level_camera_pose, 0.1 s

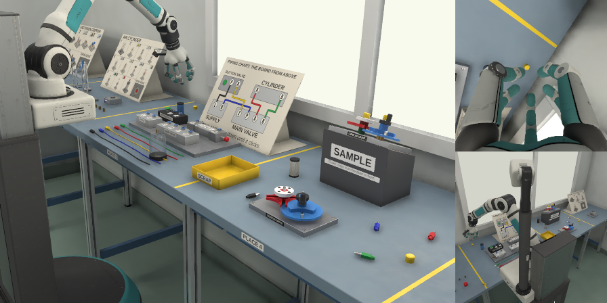R -190 444 2167, 22 93 30, 94 -29 21, 46, tips 0 -31 146, 30 -9 146, 18 25 147, -18 25 147, -29 -9 147. Base. Camera 590, 0 34 94, 100 -1 0
R452611792522593530594471521046t500500500i500500500m500500500r500500500l500500500 B500500500

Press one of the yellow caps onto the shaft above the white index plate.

R459617792522592531590468531037t500503500i496501500m497496500r503496500l504502500
